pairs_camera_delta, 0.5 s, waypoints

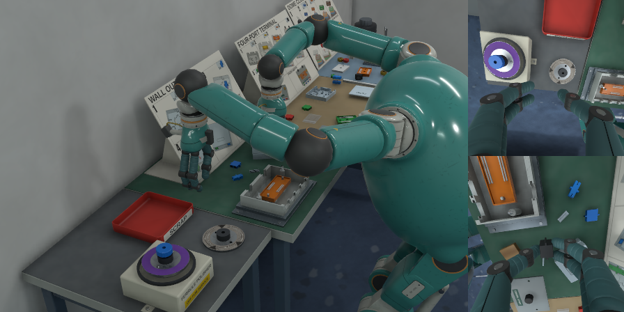R 116 -46 1781, 6 86 50, -83 -23 50, 15, tips 0 -16 145, 12 17 146, -12 17 146. L -79 54 1387, 5 87 50, 42 -47 78, 36, tips 0 27 146, 12 -26 147, -12 -26 147. Base. Camera 955, -5 -87 -50

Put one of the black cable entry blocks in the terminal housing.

R: position x=-69 y=+82 z=-124 rotation rx=-0.2 ry=-4.6 rz=-2.0 grip=-15 thumb thumb_x=+0 thumb_y=+7 thumb_z=-3 index index_x=+0 index_y=-6 index_z=-2 middle middle_x=+0 middle_y=-6 middle_z=-2 | L: position x=+0 y=+0 z=+0 rotation rx=+0.1 ry=+0.0 rz=+0.0 grip=+1 thumb thumb_x=+0 thumb_y=+0 thumb_z=+0 index index_x=+0 index_y=+0 index_z=+0 middle middle_x=+0 middle_y=+0 middle_z=+0 | base forward=+0 left=+0 turn_left=+0.0
